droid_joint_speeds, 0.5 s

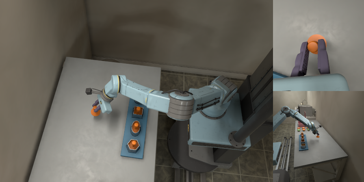R joints -48 56 -64 101 87 58 77, 685 128 108, 58 24 -78, 40 -92 2, 19. Torso joints 467. Base. Camera 498 733 1276, -1 -52 -85, -99 -8 6

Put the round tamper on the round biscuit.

[-0.03, -0.38, -0.06, 0.73, 0.05, 0.14, -0.85, 0.88, -0.001, 0.000, 0.000, 0.000]
